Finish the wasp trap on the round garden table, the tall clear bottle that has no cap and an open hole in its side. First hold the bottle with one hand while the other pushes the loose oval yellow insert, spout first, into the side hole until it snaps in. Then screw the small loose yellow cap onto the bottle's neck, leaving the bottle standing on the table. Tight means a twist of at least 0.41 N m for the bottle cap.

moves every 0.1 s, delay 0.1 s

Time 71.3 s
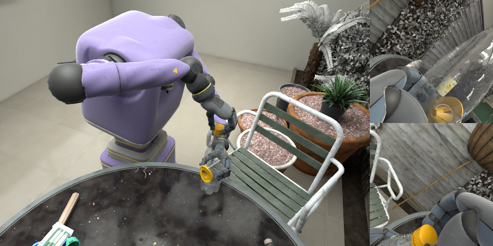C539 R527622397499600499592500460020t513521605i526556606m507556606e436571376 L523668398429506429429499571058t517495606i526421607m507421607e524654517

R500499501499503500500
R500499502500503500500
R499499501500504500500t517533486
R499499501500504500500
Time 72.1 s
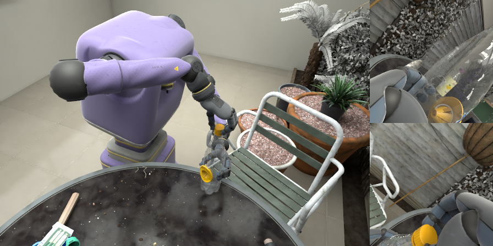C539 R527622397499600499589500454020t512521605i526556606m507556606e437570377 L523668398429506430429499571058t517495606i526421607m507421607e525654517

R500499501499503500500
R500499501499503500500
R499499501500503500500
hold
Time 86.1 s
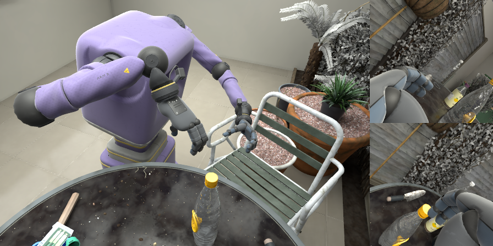C539 R501607367499600499566500425066t516499606i526581606m507581606e414586373 L548658423429507430430499571083t516511604i526408606m507408606e545650542

hold
hold
hold
hold
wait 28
done
